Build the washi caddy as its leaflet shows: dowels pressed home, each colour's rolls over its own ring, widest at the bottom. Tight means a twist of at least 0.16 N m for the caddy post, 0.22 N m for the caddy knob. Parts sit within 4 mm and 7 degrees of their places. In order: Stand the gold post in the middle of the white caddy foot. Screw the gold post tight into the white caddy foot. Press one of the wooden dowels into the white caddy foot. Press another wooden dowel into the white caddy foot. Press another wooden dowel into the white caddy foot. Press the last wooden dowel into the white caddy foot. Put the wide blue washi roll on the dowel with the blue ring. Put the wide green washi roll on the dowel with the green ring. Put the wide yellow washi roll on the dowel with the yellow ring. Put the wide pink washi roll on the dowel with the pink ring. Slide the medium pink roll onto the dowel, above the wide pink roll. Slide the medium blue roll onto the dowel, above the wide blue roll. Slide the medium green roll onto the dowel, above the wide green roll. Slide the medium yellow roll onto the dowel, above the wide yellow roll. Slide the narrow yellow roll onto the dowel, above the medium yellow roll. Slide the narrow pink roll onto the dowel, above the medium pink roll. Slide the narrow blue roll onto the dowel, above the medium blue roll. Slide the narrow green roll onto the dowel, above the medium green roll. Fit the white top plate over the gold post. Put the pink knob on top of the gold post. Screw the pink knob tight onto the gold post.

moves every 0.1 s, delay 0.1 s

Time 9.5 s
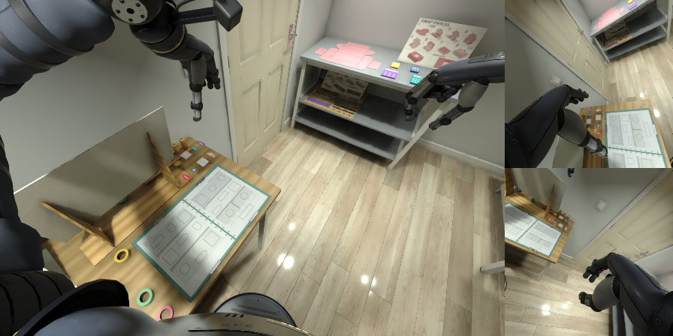C552 R591564333500600500432500573027t515526624i524568625m506568625r490540566l479539560e636558252 L479559342500600500483500401096t515512623i521394624m504394625r487393622l472396602e398537306 E510551

B564500500
B561500500
B556500500
B549500500
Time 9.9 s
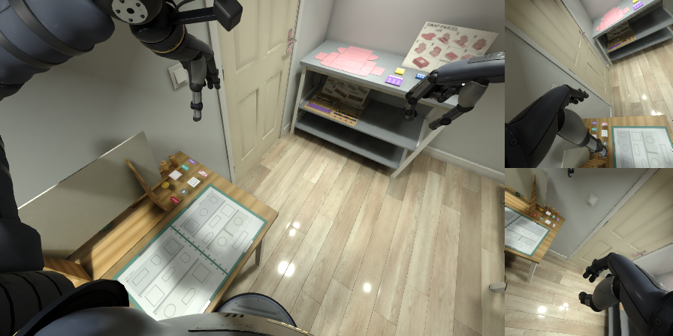C552 R591565333500600500432500573027t515526624i524568625m506568625r490540566l479539560e636558252 L479559342500600500483500401096t515512623i521394624m504394625r487393622l472396602e398537305 E510551

B540500500
B531500500
B521500500
B511500500
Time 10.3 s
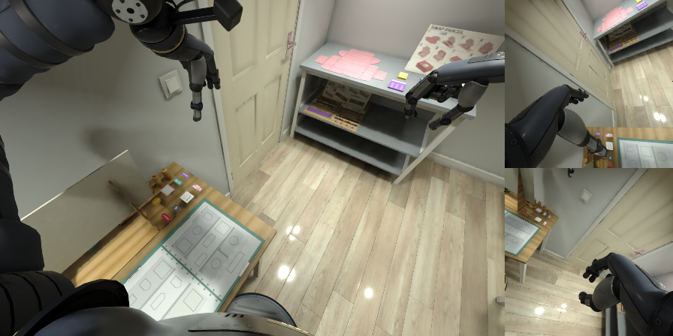C552 R591565333500600500432500573027t515526624i524568625m506568625r490540566l479539560e636558254 L479559342500600500483500401096t515512623i521394624m504394625r487393622l472396602e398537307 E510551

B503500502
B499500507
B499500515
B500500522
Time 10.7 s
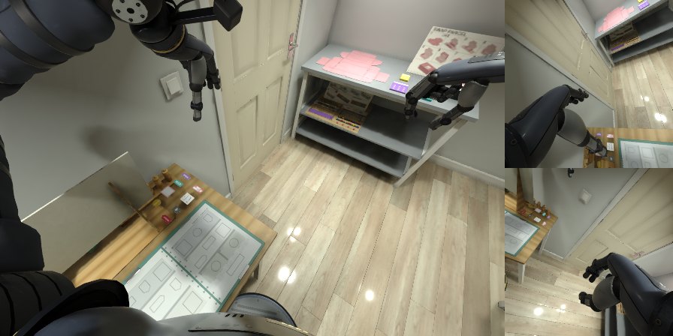C552 R591564333500600500432500573027t515526624i524568625m506568625r490540566l479539560e636558256 L479559342500600500483500401096t515512623i521394624m504394625r487393622l472396602e398537310 E510551

B500500528
R499501503 L498501502 B500500535
B500500541
R498499499 B500500547
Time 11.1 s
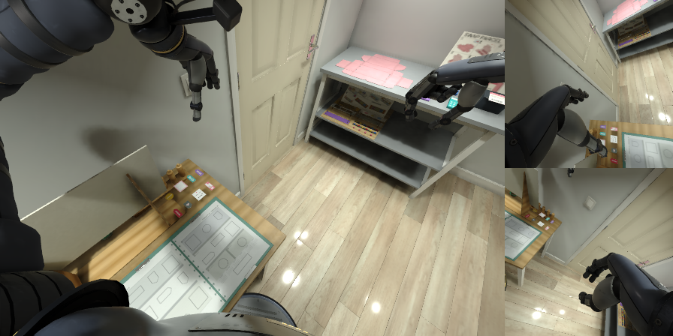C552 R591565333500600500432500573027t515526624i524568625m506568625r490540566l479539560e637558253 L479559342500600500483500401096t515512623i521394624m504394625r487393622l472396602e399537310 E510551

B500500553
B500500558
B500500563
B500500567
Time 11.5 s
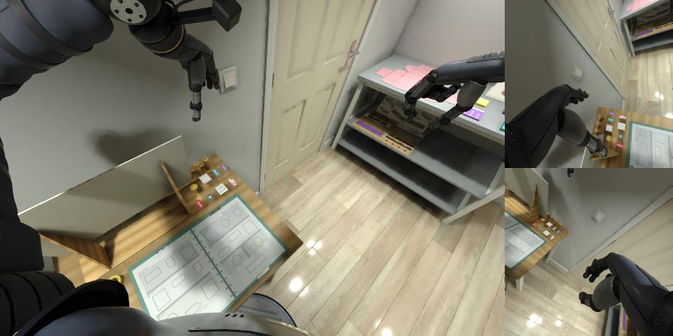C552 R591565333500600500432500573027t515526624i524568625m506568625r490540566l479539560e637558253 L479559342500600500483500401096t515512623i521394624m504394625r487393622l472396602e400537311 E510551

L499500500 B500500572
B500500575
B500500578
R499500500 L499500499 B500500580
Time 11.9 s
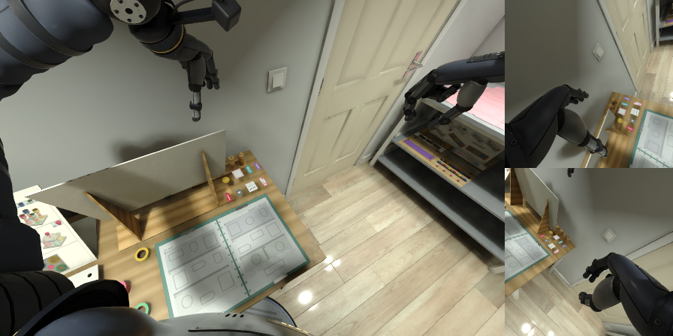C552 R591565333500600500432500573027t515526624i524568625m506568625r490540566l479539560e636558256 L479559342500600500483500401096t515512623i521394624m504394625r487393622l472396602e398538309 E510551

R499500500 B500500582
B500500583
B500500584
B500500584
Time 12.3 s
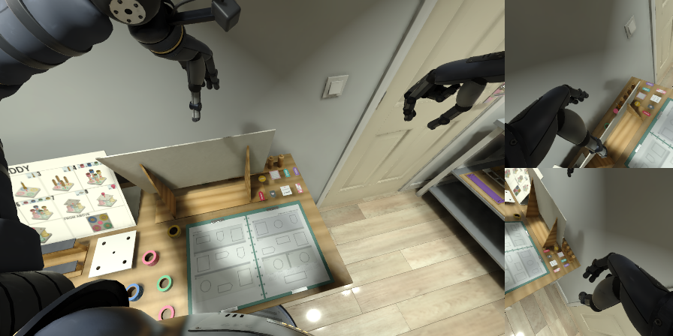C552 R591565333500600500432500573027t515526624i524568625m506568625r490540566l479539560e636558256 L478559342500600500483500401096t515512623i521394624m504394625r487393622l472396602e398538309 E510551

B500500583
B500500582
B500500580
B500500578
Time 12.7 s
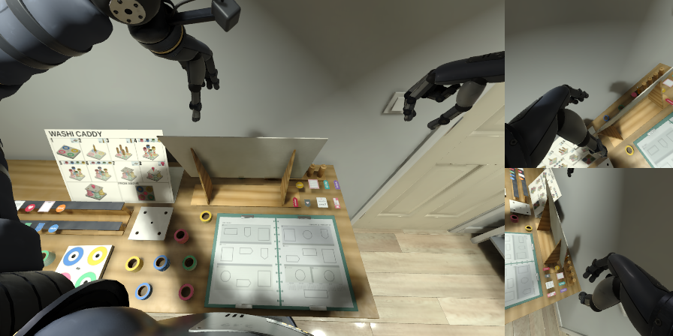C552 R591565333500600500432500573027t515526624i524568625m506568625r490540566l479539560e637558252 L478559342500600500483500401096t515512623i521394624m504394625r487393622l472396602e401538312 E510551

B500500575
B500500571
B500500567
B500500563
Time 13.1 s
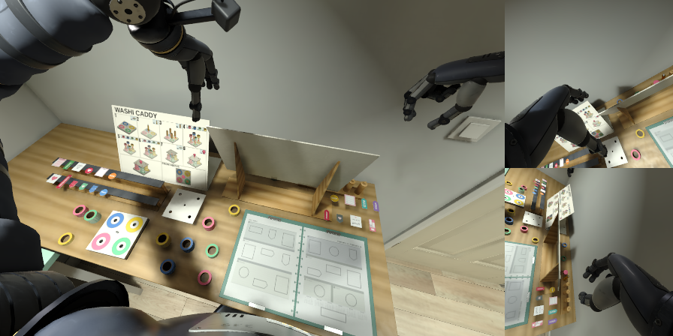C552 R591565333500600500432500573027t515526624i524568625m506568625r490540566l479539560e637558253 L478559342500600500483500401096t515512623i521394624m504394625r487393622l472396602e400538311 E510551

R501500499 B500500558
B500500552
L501499500 B500500547
B500500541
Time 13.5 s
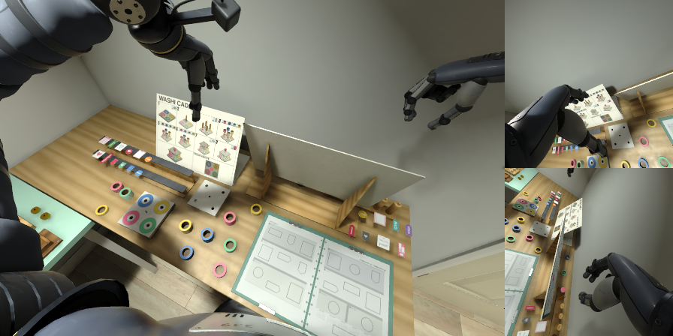C552 R591565333500600500432500573027t515526624i524568625m506568625r490540566l479539560e637558254 L479559342500600500483500401096t515512623i521394624m504394625r487393622l472396602e400538310 E510551

R501500499 B500500534
B500500527
L501500499 B500500521
B500500514
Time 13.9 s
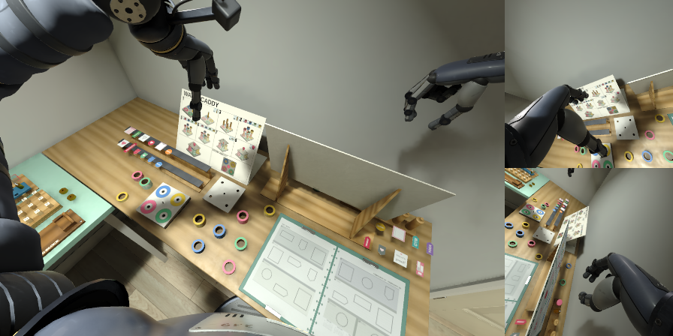C552 R591565333500600500432500573027t515526624i524568625m506568625r490540566l479539560e636558256 L479559342500600500483500401096t515512623i521394624m504394625r487393622l472396602e398538309 E510551

R501500499 L502500500 B500500507
hold
hold
R501500500
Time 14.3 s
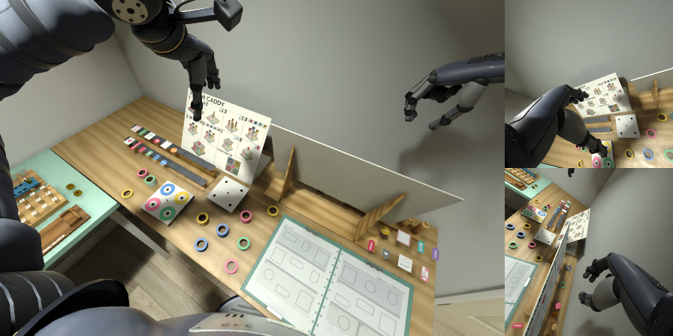C552 R591565333500600500432500573027t515526624i524568625m506568625r490540566l479539560e636558256 L479559342500600500483500401096t515512623i521394624m504394625r487393622l472396602e398537309 E510551

hold
hold
hold
E490500
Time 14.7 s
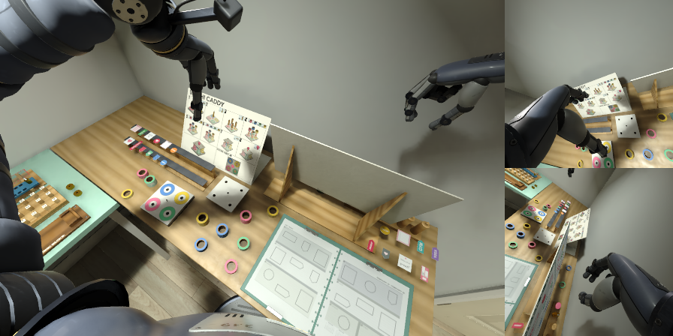C552 R592565333500600500432500573027t515526624i524568625m506568625r490540566l479539560e636558256 L479559342500600500483500401096t515512623i521394624m504394625r487393622l472396602e399537309 E510551

E465501
E433501
E408502
E401502
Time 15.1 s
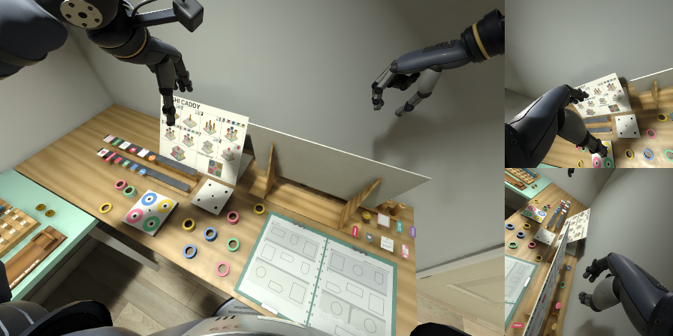C552 R573565347500600500420500560027t515526624i524568625m506568625r490540566l479539560e630558278 L460559337500600500500500400096t515512623i521394624m504394625r487393622l472396602e386537290 E500552

E417501
E448501
hold
hold
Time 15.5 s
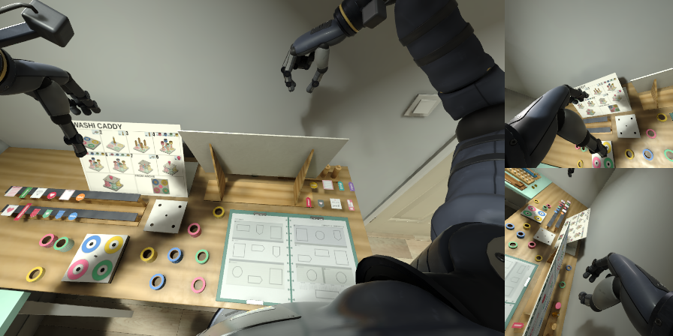C552 R530564363500600500405500530027t515526624i524568625m506568625r490540566l479539560e607558318 L427559316500600500534500406096t515512623i521394624m504394625r487393622l472396602e373537248 E481552

hold
hold
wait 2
R503510502501498500500i500499500
R507522505503496499500
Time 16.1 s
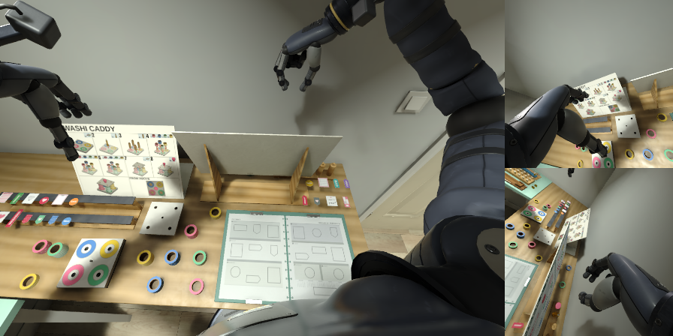C552 R529564363500600500404500529027t515526624i524568625m506568625r490540566l479539560e606558319 L426559315500600500534500406096t515512623i521394624m504394625r487393622l472396602e373537246 E480552

R513535509504493499500
R517546512505489499500
R520554514506485499500
R521556514506482500500
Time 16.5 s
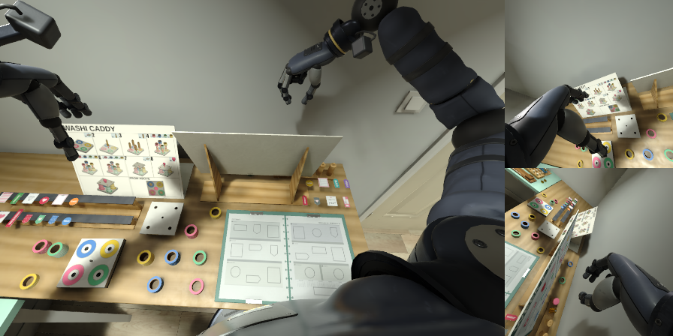C552 R533579367501600506402500518026t515526624i524567625m506568625r490540566l479539560e610563315 L426559315500600500534500406096t515512623i521394624m504394625r487393622l472396602e373537246 E480552

R520557513505479500500
R518557513504478500500
R513559513503481500500e493516502
R508560513502485500500
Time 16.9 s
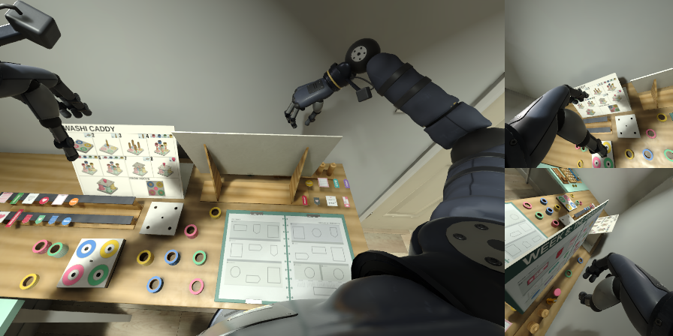C552 R542604374498599513401500488026t515526624i524567625m506568625r490540566l479539560e612570311 L426559315500600500534500406096t515512623i521394624m504394625r487393622l472396602e373537246 E480552

R503559513501490500500
R499558512500494500500
R496553510
R495547508
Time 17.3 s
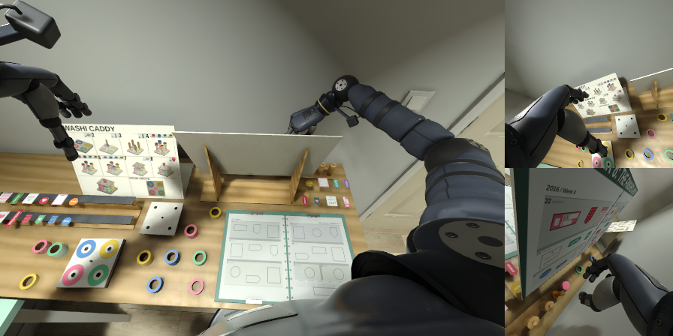C552 R544630379495599513404499472026t515526624i524567625m506568625r490540566l479539560e605579314 L426559315500600500534500406096t515512623i521394624m504394625r487393622l472396602e373537246 E480552

R497538506501501499500
R498529503
R499516501
hold
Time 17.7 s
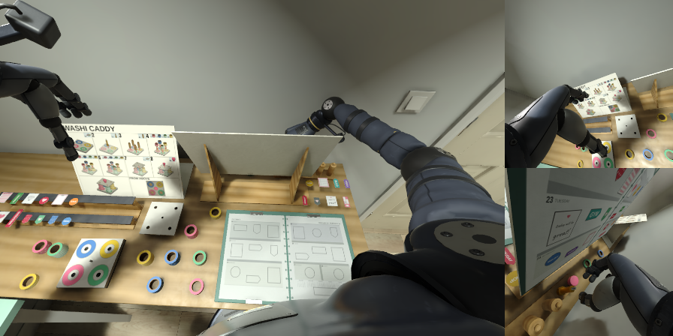C552 R542648382496599513404500472026t515526624i524567625m506568625r490540566l479539560e598587316 L426559315500600500534500406096t515512623i521394624m504394625r487393622l472396602e373537246 E480552

hold
hold
hold
hold
R501509500500499500500
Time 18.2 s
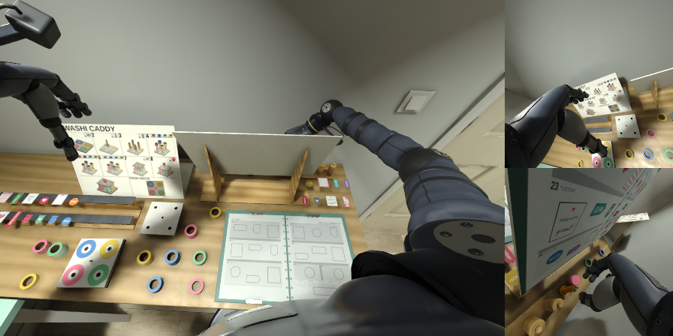C552 R542649382496599514404500472026t515526624i524567625m506568625r490540566l479539560e598587316 L426559315500600500534500406096t515512623i521394624m504394625r487393622l472396602e373537246 E480552

R501518500500497500500e493504503
R500522499499497500500
R500521500500497500500
R500521500500497500500t500506499i500497499m500497499l500500499
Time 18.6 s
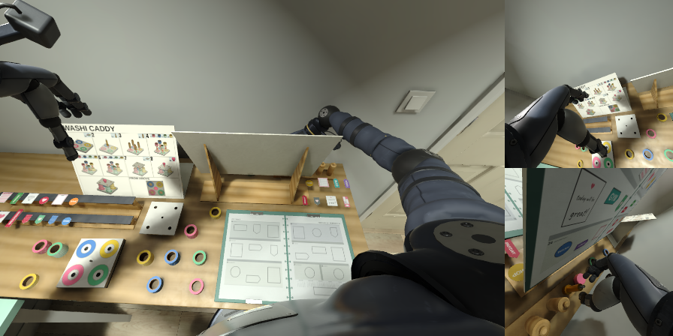C552 R542656382496599513405500469026t515526624i524567625m506568625r490540566l479539560e595589316 L426559315500600500534500406096t515512623i521394624m504394625r487393622l472396602e373537246 E480552

R500518500500497500500t500502500i500498500m500498500l501500500
R500511500t501508498i499496499m500496499r500500499l500500499
Rt500499500i500500501m500499500r500500501l500500501
Ri500501500
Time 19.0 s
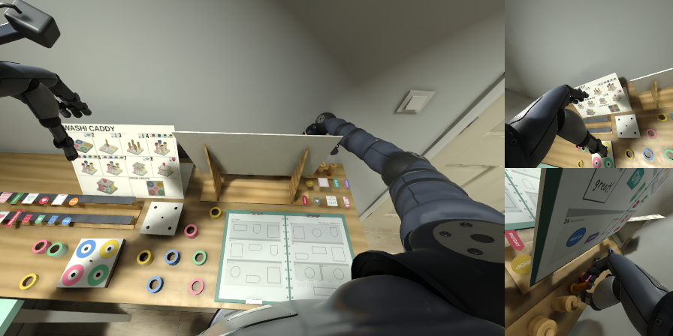C552 R543663382495599513406500466018t516531623i523564625m506564625r490540565l478539559e591592317 L426559315500600500534500406096t515512623i521394624m504394625r487393622l472396602e373537246 E480552

R500499499r500500501
Rm500501501
Rt500502500i500496500m500497500
Rt500504500m500496500
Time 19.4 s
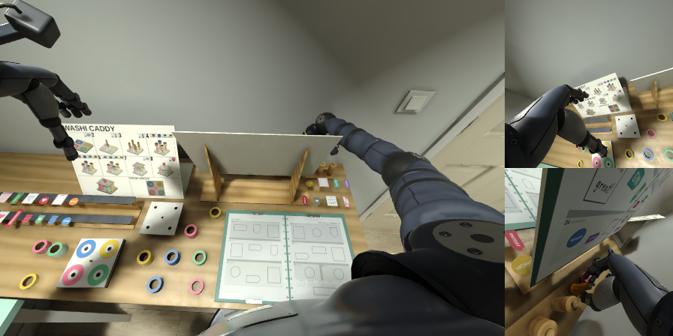C552 R542663382495599513406500466022t515529624i524565625m506565625r490540567l478539560e591592317 L426559315500600500534500406096t515512623i521394624m504394625r487393622l472396602e373537246 E480552

Ri500496500m500495500
Ri500495500m500496500
Rt500503500m500496500
Ri500495500m500495500
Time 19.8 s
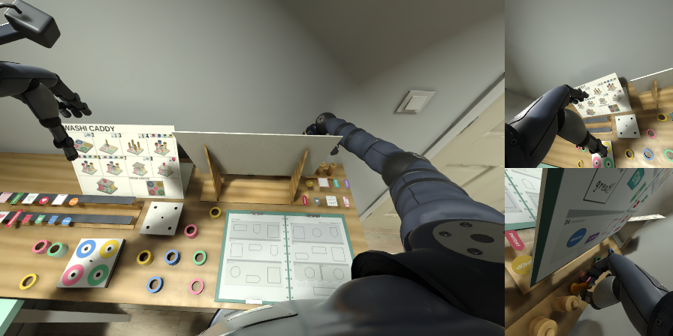C552 R542663382495599513406500466013t515532624i524560625m506560625r490540567l478539560e591592317 L426559315500600500534500406096t515512623i521394624m504394625r487393622l472396602e373537246 E480552

Rt500498500i500495500
Ri500495500m501500500
Rt500505499i499498499m500499499r500500499l501500499
Rt501514496i499497498m500496498r500500497l501500497
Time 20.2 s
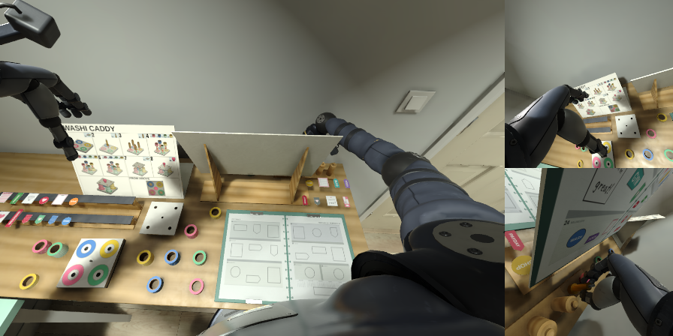C552 R542662382495599513406500466012t515530624i524555626m506557625r490540567l478539560e591592317 L426559315500600500534500406096t515512623i521394624m504394625r487393622l472396602e373537246 E480552

Rt502517496i499497498m499494498
Rt502513496i499495498m500494497r500500497
Rt501512497i499494498r500500497l501500497
Rm500493497
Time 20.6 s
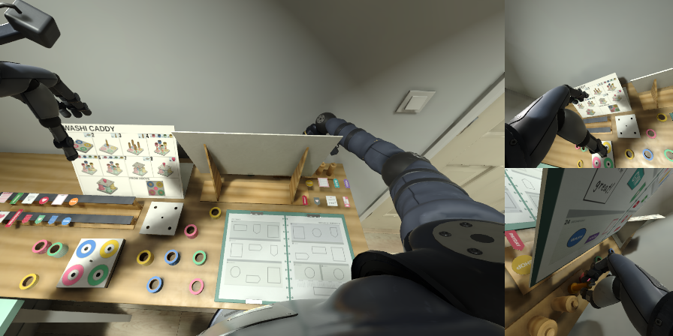C552 R542663382495599513406500466008t516534624i524557625m506557625r490540563l479539557e591592317 L426559315500600500534500406096t515512623i521394624m504394625r487393622l472396602e373537246 E480552

Ri498493497r500500497
R500498500t501513496r500500497l500500498
R500490500m499493497l500500498
R500479500r500501497l500500498
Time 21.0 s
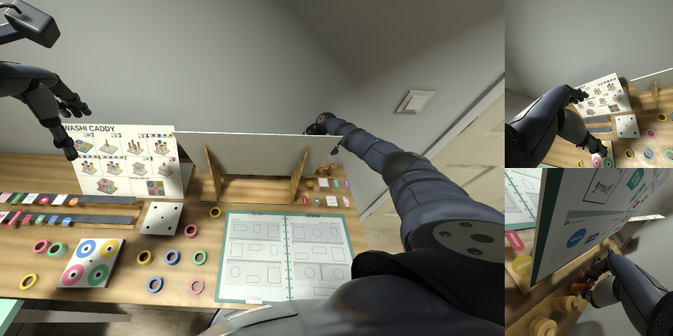C552 R543662382495599513406500466008t515534624i523557625m507557625r490540560l479539554e591592317 L426559315500600500534500406096t515512623i521394624m504394625r487393622l472396602e373537246 E480552

R500473499t501515495m499493496l500501498
R501471498t501516494i499492497m500492496
R502468497t501517494i499491497r500501499
R503465496501500500500l500501499e517484496
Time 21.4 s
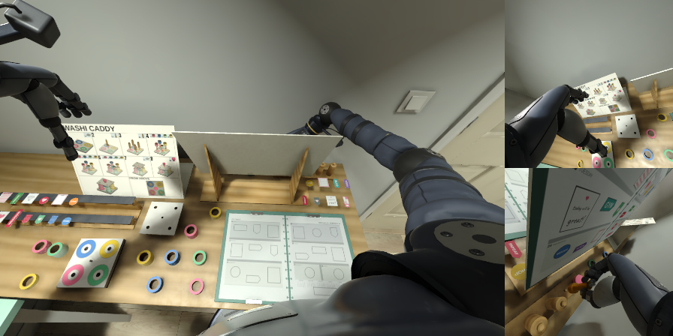C552 R543649381495599513406500466007t516534624i524557625m506557625r490541557l479540552e597587316 L426559315500600500534500406096t515512623i521394624m504394625r487393622l472396602e373537246 E480552

R505459493502500501500r499501499e521481494
R506452489r499501499l500501499e523479491
R506445486501501501500e524478490
R505441484502502501500e524476489
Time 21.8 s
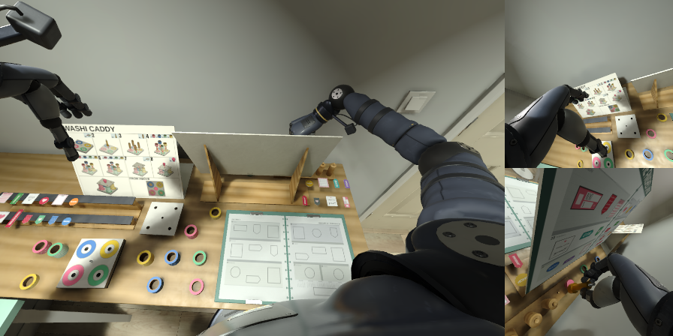C552 R545632378495599515406500466007t516534624i524556625m507557625r490542556l478541551e604581314 L426559315500600500534500406096t515512623i521394624m504394625r487393622l472396602e373537246 E480552

R501439484501504501500
R496438485500507501500
R488439485500510500500
R482440487499512500500
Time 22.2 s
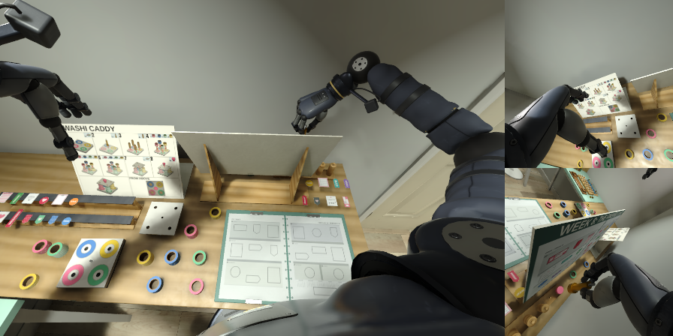C552 R545605371495598518403500474007t516534624i524556625m507557625r490542556l478541551e613570310 L426559315500600500534500406096t515512623i521394624m504394625r487393622l472396602e373537246 E480552

R477441488499516500500
R474443489499520500500
R474445490499524500500e490483513
R476449490499526500500e487482515
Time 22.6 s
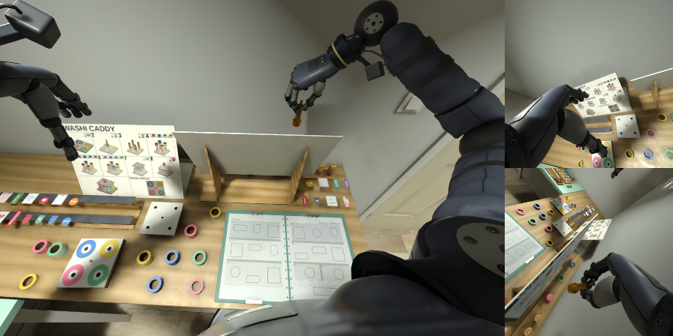C552 R535579366500598518400500500007t516534624i524556625m507557625r490542556l478541551e613564312 L426559315500600500534500406096t515512623i521394624m504394625r487393622l472396602e373537246 E480552

R483461492499522501500e489487512
R490475494500515501500e492491508
R496488498500508500500e496495504
hold
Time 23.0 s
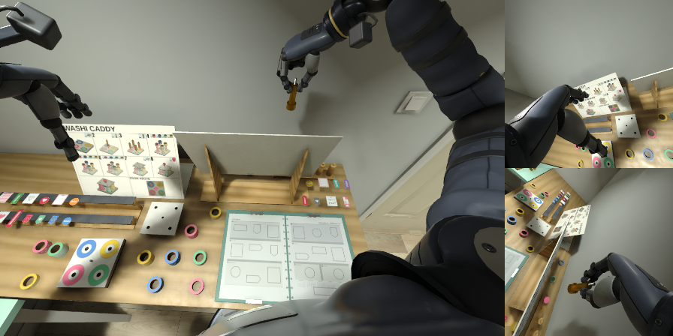C552 R528565363505599517404500528007t516534624i524556625m507557625r490542556l478541551e608559317 L426559315500600500534500406096t515512623i521394624m504394625r487393622l472396602e373538246 E480552

R500500500
hold
hold
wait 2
R499499499
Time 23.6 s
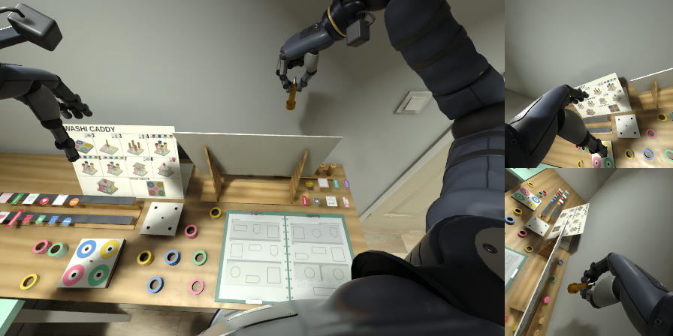C552 R528565363505599516404500529007t516534624i524556625m507557625r490542556l478541551e608558317 L426559315500600500534500406096t515512623i521394624m504394625r487393622l472396602e373537246 E480552

hold
hold
hold
B500500503
B500500509
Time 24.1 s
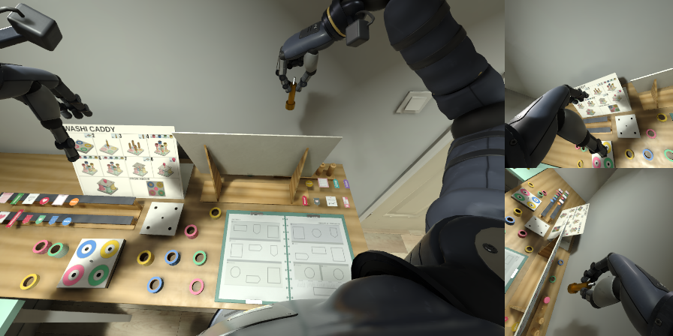C552 R528565363505599516404500529007t516534624i524556625m507557625r490542556l478541551e608558317 L426559315500600500534500406096t515512623i521394624m504394625r487393622l472396602e373537246 E480552

B500500519
B500500528
L498500499 B500500538
R498499499 B500500546
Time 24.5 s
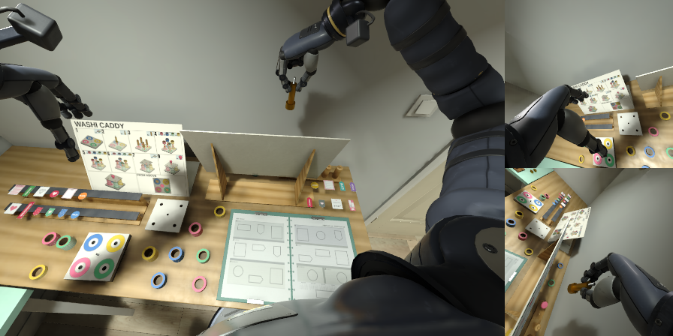C552 R528565363505599516404500529007t516534624i524556625m507557625r490542556l478541551e607558317 L426559315500600500534500406096t515512623i521394624m504394625r487393622l472396602e373537246 E480552

R498499499 L498500498 B500500554
B500500560
R499499500 B500500566
B500500571
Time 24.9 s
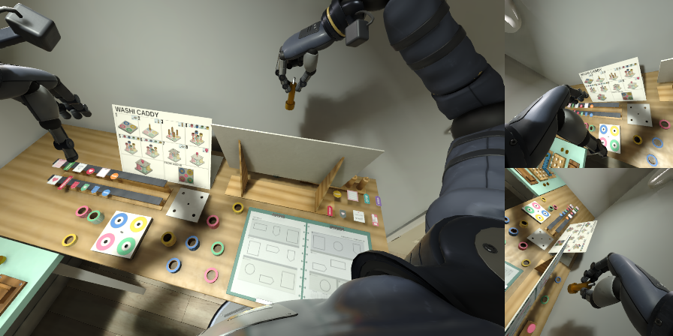C552 R528565363505599516404500529007t516534624i524556625m507557625r490542556l478541551e607558317 L426559315500600500534500406096t515512623i521394624m504394625r487393622l472396602e373538246 E480552

R499499499 B500500576
L499500499 B500500579
B500500580
B500500580
